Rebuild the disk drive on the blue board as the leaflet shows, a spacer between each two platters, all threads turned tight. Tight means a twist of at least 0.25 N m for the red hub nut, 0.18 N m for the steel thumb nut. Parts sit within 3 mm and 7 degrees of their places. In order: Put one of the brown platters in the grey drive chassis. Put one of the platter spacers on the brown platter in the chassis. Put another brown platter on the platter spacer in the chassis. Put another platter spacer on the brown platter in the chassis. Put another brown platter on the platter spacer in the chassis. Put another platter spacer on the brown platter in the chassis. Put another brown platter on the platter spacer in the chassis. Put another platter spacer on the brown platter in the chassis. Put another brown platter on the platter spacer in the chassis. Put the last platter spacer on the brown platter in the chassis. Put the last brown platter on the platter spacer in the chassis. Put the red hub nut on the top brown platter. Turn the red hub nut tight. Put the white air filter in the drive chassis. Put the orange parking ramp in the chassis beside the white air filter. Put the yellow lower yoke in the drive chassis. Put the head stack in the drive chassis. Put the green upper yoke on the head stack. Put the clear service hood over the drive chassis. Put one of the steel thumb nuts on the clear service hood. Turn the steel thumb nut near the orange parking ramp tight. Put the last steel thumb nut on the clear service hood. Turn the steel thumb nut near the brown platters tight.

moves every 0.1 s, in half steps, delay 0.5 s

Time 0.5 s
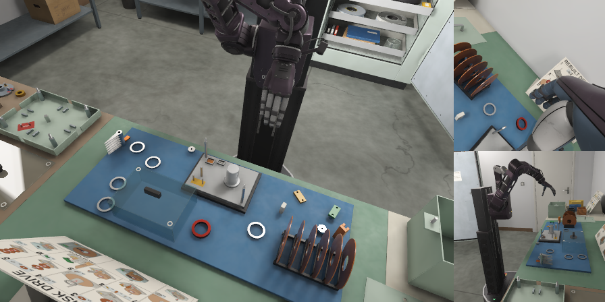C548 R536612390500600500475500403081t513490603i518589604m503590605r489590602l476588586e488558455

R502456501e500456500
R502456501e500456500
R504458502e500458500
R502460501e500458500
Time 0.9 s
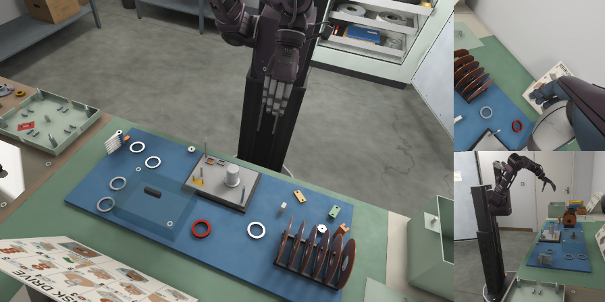C548 R536603390500600500475500403081t513490603i518589604m503590605r489590602l476588586e489549456

R502456501e500458500
R502458501e500458500
R504456500e500458500
R504460500e501458498
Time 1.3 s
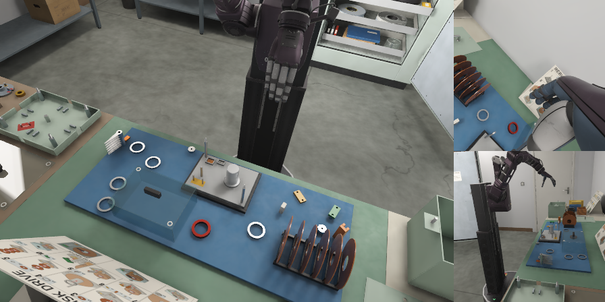C548 R536594390500600500475500403081t513490603i518589604m503590605r489590602l476588586e488540456

R504458502e500458500
R502458501e500458500
R502458501e500458500
R502458501e500458500
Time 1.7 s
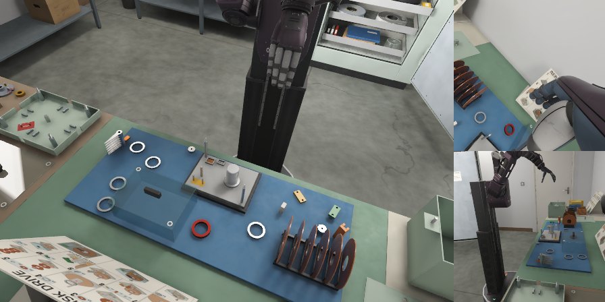C548 R536584390500600500475500403081t513490603i518589604m503590605r489590602l476588586e488532456

R504458502e500458500
R504458502e500458500
R502458501e500458500
R503458499e500458500
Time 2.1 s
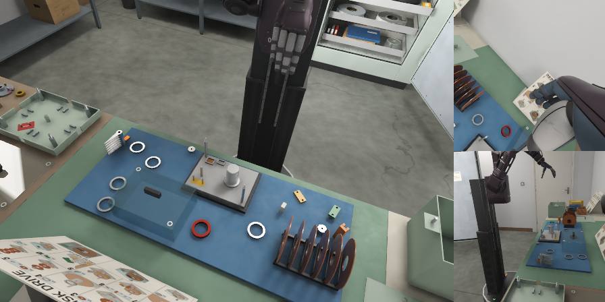C548 R536576390500600500475500403081t513490603i518589604m503590605r489590602l476588586e488523456

R503464499e501458498
R504474502e500464496
R504488502e499478497
hold
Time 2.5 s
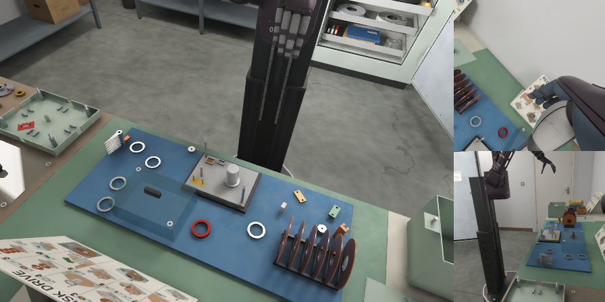C548 R536568390500600500475500403081t513490603i518589604m503590605r489590602l476588586e488514456

hold
hold
hold
B500500501
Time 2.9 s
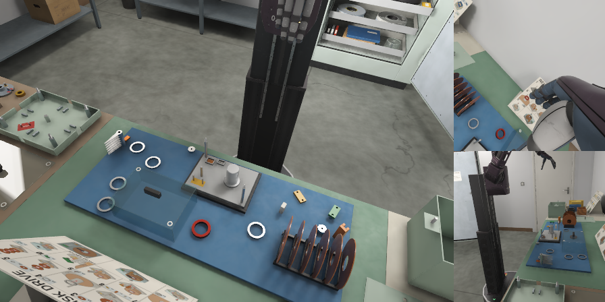C548 R536559390500600500475500403081t513490603i518589604m503590605r489590602l476588586e488506455

B501499509
B502496523
R503498499 B503494540
B504492554
B506491565
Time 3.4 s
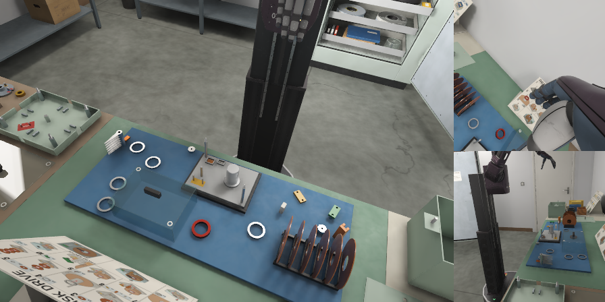C548 R536559390500600500475500403081t513490603i518589604m503590605r489590602l476588586e488505455

B506490572
B506490571
B506490568
B505491558
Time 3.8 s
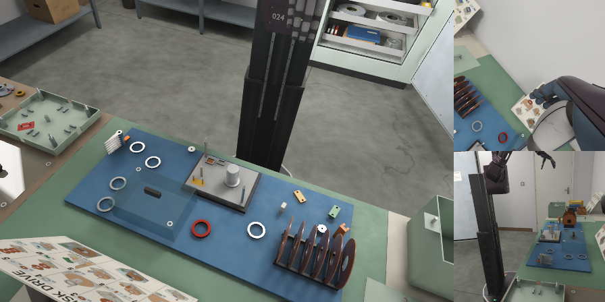C548 R540559390500600500479500402081t513490603i518589604m503590605r489590602l476588586e490505451

B504493546
B503496530
hold
hold
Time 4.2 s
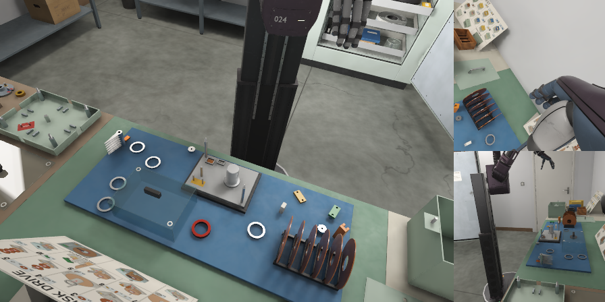C548 R559559387500600500500500400081t513490603i518589604m503590605r489590602l476588586e497505437

hold
hold
hold
hold
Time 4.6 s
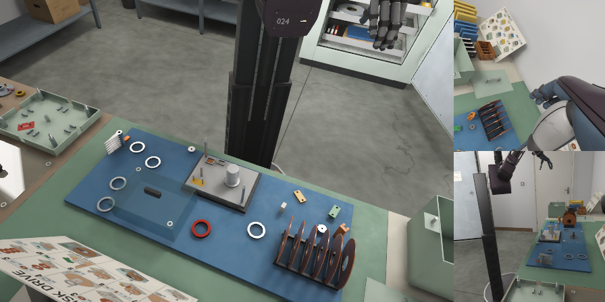C548 R572559387500600500514500401081t513490603i518589604m503590605r489590602l476588586e503505429

hold
hold
hold
hold
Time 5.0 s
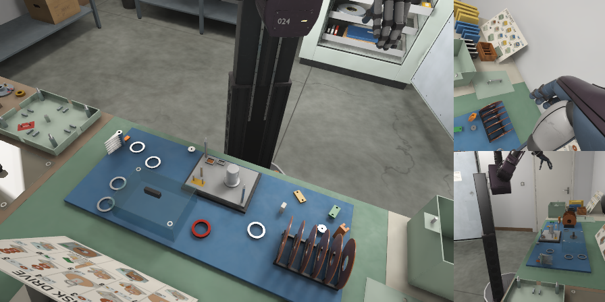C548 R573559387500600500515500401081t513490603i518589604m503590605r489590602l476588586e504505429

Ri501500500r500493501l500499501
Rm501500500r500468497l501483506
Ri502500500m502500500r501447475l505456499
Rr502454458l506447476
Rr502476461l504464460
Rr501495479l502487468
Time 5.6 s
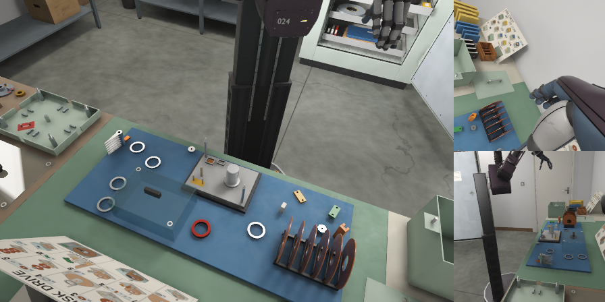C548 R573559387500600500514500401081t513490603i518589604m503590605r489590602l476588586e504505429

Rr500500491l500500485
Rl500501495
R498514495500496500500t500511501i500486501m500488500r500501497l500501497
R491540482497488501500t500512501
